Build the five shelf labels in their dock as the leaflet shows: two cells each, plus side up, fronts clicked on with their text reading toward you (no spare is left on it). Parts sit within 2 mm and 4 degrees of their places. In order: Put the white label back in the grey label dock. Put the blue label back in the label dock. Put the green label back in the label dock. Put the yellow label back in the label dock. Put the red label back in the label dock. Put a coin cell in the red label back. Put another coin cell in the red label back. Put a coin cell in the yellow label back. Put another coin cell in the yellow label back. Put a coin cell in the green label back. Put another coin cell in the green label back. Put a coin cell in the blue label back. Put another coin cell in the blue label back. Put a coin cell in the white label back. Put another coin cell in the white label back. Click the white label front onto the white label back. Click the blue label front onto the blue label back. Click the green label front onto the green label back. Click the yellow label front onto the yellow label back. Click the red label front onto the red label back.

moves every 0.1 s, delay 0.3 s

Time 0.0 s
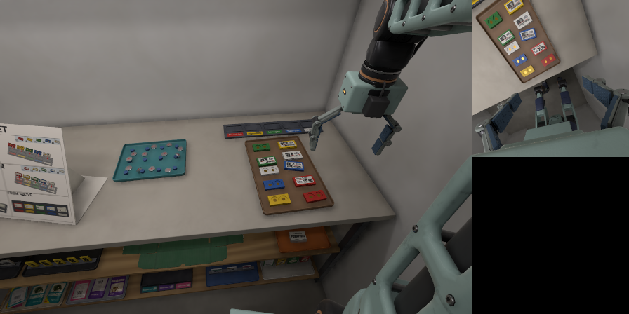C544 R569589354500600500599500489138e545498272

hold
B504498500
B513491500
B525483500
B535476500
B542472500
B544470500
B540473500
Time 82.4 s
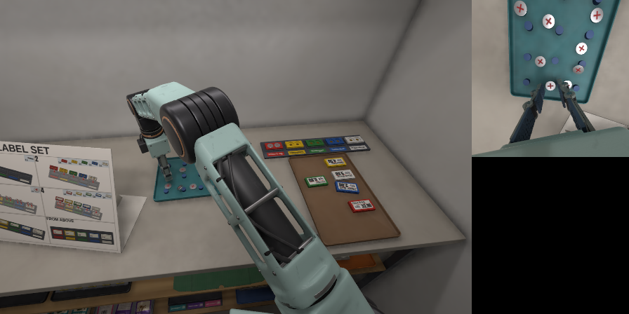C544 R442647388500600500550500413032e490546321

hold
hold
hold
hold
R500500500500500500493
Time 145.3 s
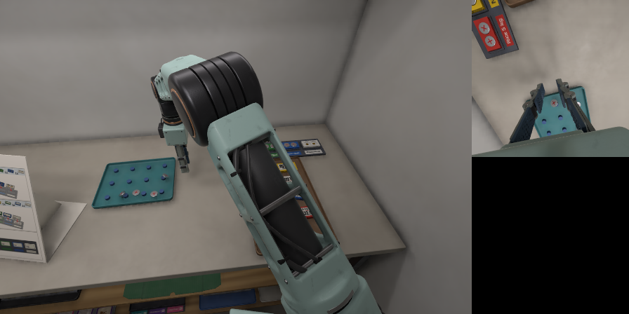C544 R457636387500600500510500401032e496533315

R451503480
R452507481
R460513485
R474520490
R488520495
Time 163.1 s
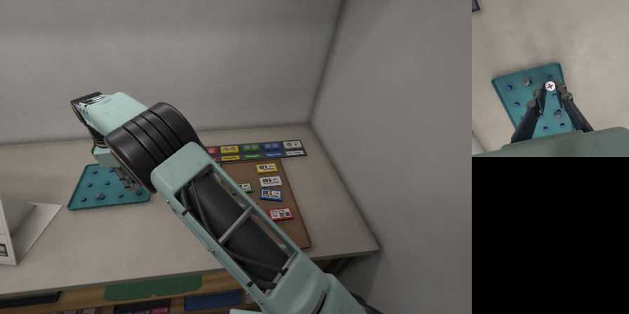C544 R421638371500600500515500401023e479544308

R550500521
R549500520
R550500520
R549500521500501500500
R550500521
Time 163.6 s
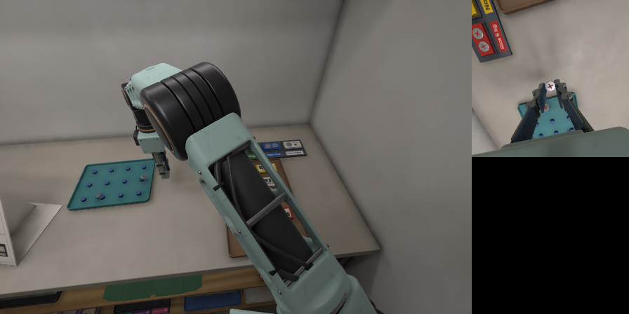C544 R447636381499600500514500401023e491533312

R550500521499501499500
R548499520
R549500520
R549500520
R550500521
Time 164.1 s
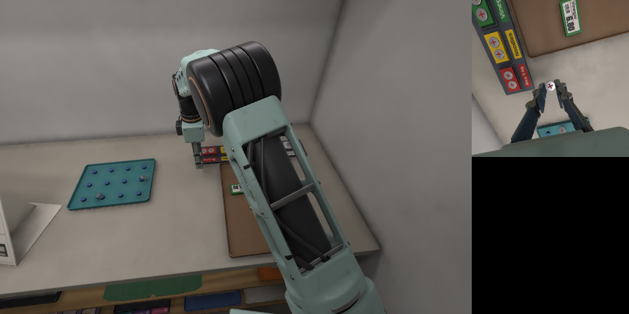C544 R475636392499600500513500401023e503530317

R549500521
R550500521501501500500
R549501520
R549500520
R548500520
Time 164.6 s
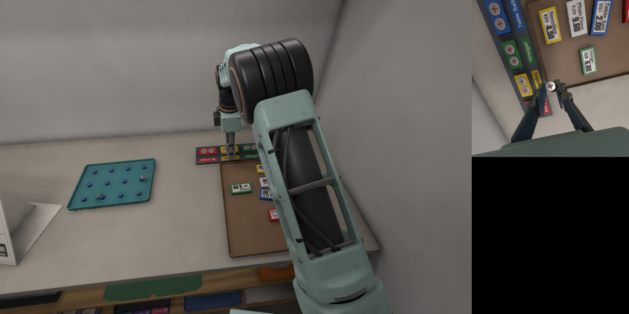C544 R502635403500600499513499401023e515531324

R550500521
R549500521
R549500520500501499500
R549500520
R549501520
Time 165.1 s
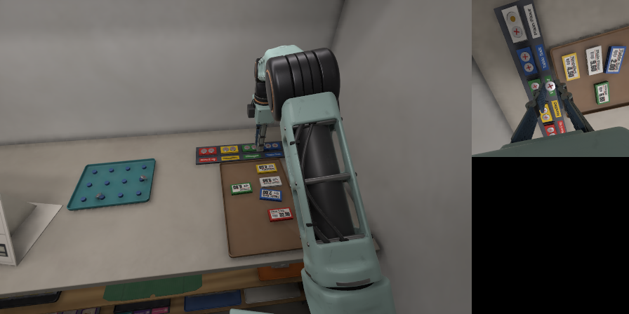C544 R529636414500600500512500401023e528536331

R549504520
R545508519
R534514514
R521518509
R508515505
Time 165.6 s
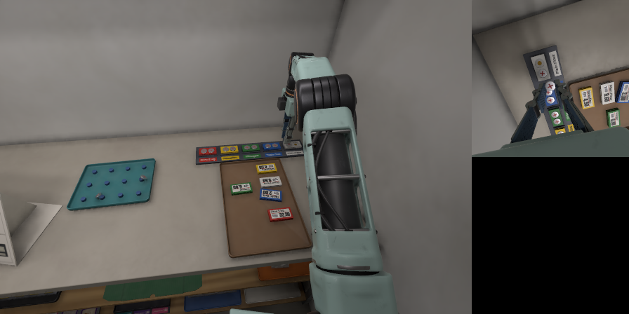C544 R556636425500600499511499401023e542550340

R502509502
R500503500
hold
hold
R500500500500500501500
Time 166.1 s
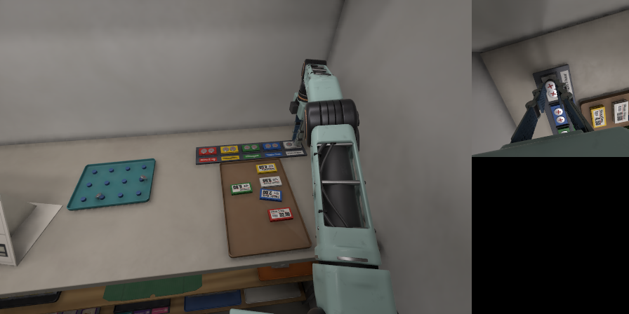C544 R567643429500600500511500401023e549562344

hold
hold
hold
R500502500
R501504500
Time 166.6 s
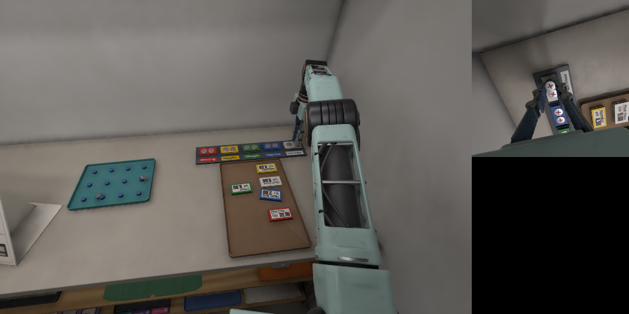C544 R567643429499600500511500401023e549562344

R501504500
R500503500
R500502500
R500503500
hold
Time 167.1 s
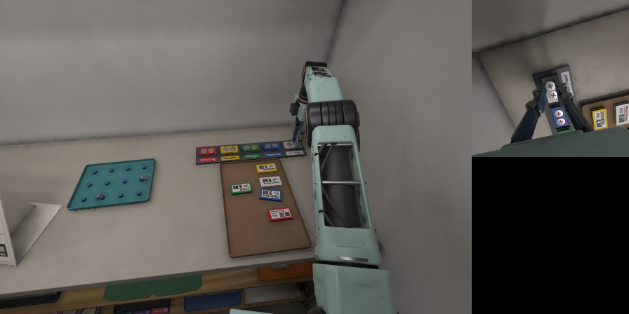C544 R567645429499600500511500401023e549563344

R500502500
hold
hold
R500501500499500501510
R500501500499500501509
hold
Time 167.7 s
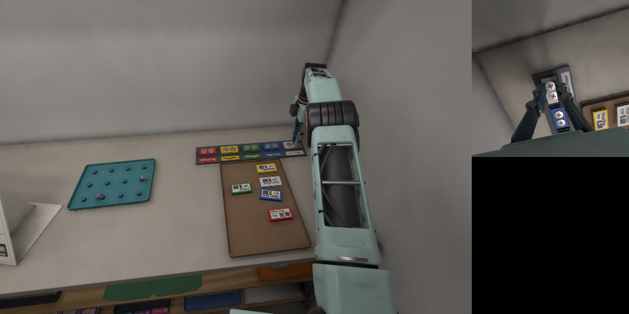C544 R567646429500600500511500401023e549563344

hold
R499496500
R499485499
R495477492501500500513
R488479479
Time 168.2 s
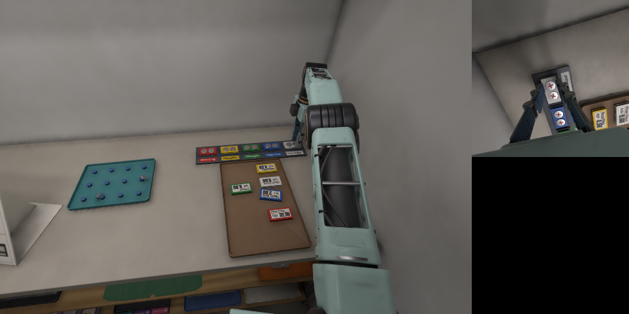C544 R567646429499600499511499401032e550565345

R481483469
R477490462
R475496457499500499500
R474499455
R473500455
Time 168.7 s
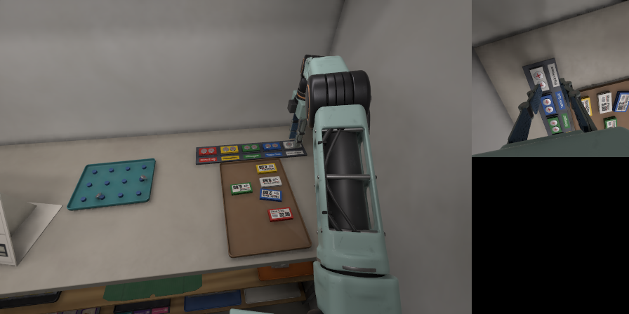C544 R561636419499600500511501401045e545546338

R474501455499500500500
R474502456
R475504457499499500500
R478508462
R485515474499500500500
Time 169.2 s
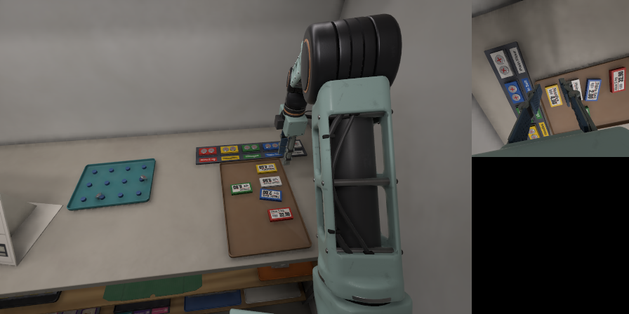C544 R546636395500600501511501401045e535523321

R491518486
R496514495
R499508498
hold
hold
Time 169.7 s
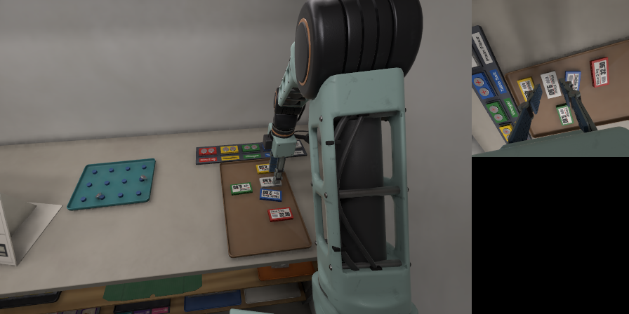C544 R538641381500600500512500401045e531516313

hold
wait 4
R500505501
R500509502
R501511502
R500509501
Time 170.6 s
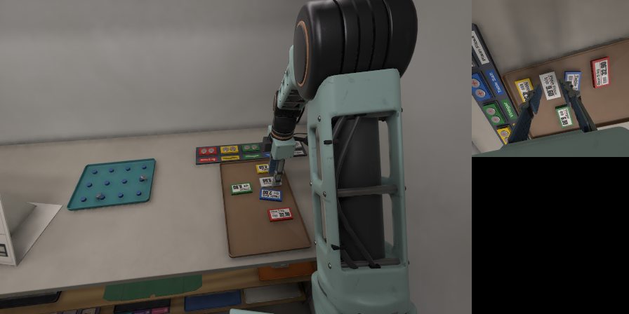C544 R537643380500600500512500401045e530517313

R500506500
R500504499
R500503500
hold
hold
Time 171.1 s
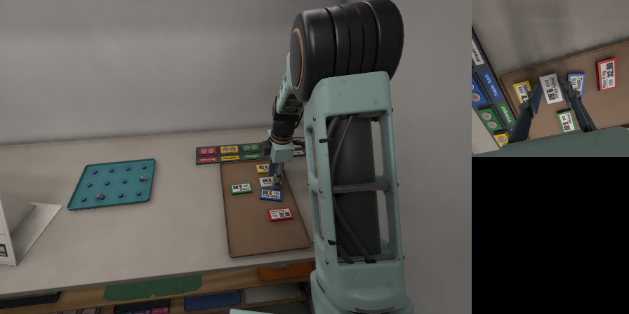C544 R537648381500600500512500401045e530519316

R500500500500499500485
hold
hold
hold
hold
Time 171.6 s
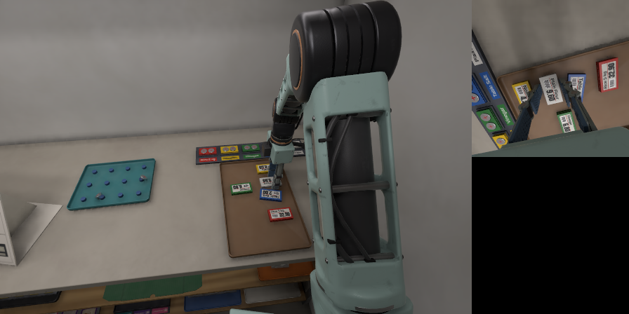C544 R537649381500600500513500401044e530520317

hold
hold
hold
R500489500500497500500
R501477502500492500500
R504473508500480500500
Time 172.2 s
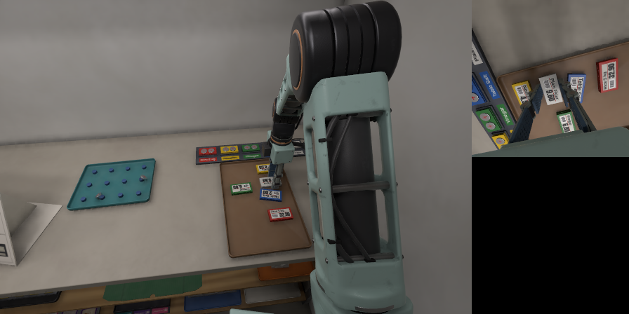C544 R537649381500600500513500401039e530520317

R508478515500469500500
R510484521500463500500
R510490521500462500500
R510495521500462500500
R510497521501462500500
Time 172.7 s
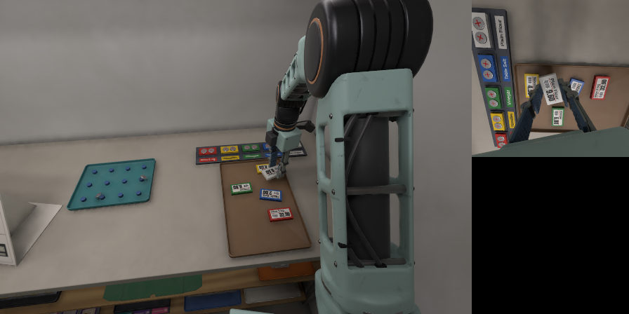C544 R540638386500600500547500412039e534517314

R510499519501462500500
R509499518501462500500
R509500519500461500500
R509500518500461500500
R509500518501462500500
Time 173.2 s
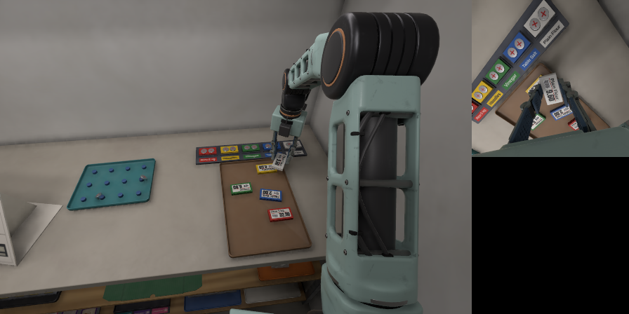C544 R545636397500600500594500466039e542522320

R508500518501462500500
R508501518500462500500
R509501518500462500500
R509500519501461500500
R509500520501461500500
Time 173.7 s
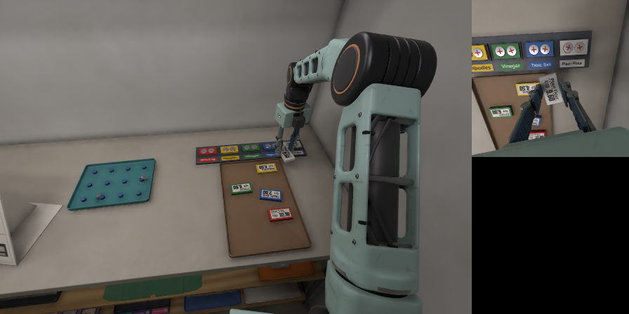C544 R550636407500600500592500538039e550529326

R510501521500462500500
R510502522500462500500
R512503524501462500500
R512505524501463500500
R510511521501470500500
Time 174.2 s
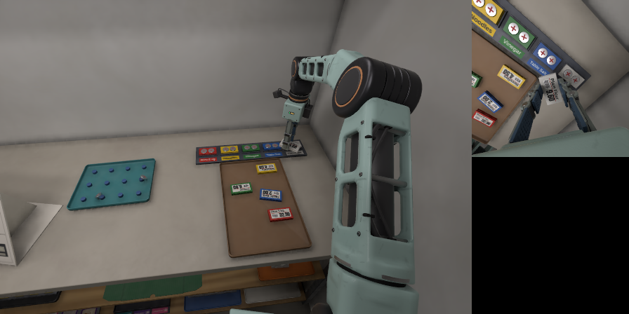C544 R555636418499600499543501590039e556540333

R507516516501480500500
R504514509501489499500
R501509503
hold
R500501500
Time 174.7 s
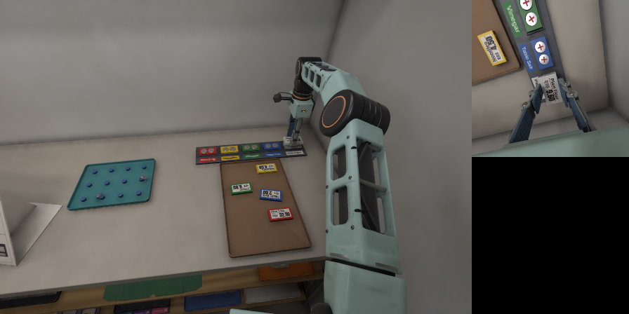C544 R561641428499600500490500600039e558558341

hold
hold
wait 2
R500500500499500500500
hold
hold
